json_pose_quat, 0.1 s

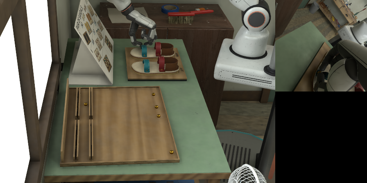R 550 35 34, -8 17 -98, -90 -44 -1, 0, tips 24 52 155, 26 80 156, 9 64 89, -14 61 80, -31 59 72. Base. Camera 86 1765 923, 23 -81 -54, -96 -29 4
{"arm": {"position": [0.550, 0.035, 0.034], "rotation": [0.051, -0.845, 0.527, 0.077], "gripper": 0.000, "thumb": [0.024, 0.052, 0.155], "index": [0.026, 0.080, 0.156], "middle": [0.009, 0.064, 0.089], "ring": [-0.014, 0.061, 0.080], "little": [-0.031, 0.059, 0.072]}, "base": [0.000, 0.000, 0.000]}

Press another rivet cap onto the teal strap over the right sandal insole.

{"arm": {"position": [0.550, 0.034, 0.037], "gripper": 0.003, "thumb": [0.024, 0.050, 0.155], "index": [0.025, 0.084, 0.156], "middle": [0.009, 0.063, 0.091], "ring": [-0.014, 0.060, 0.081], "little": [-0.031, 0.058, 0.073]}}
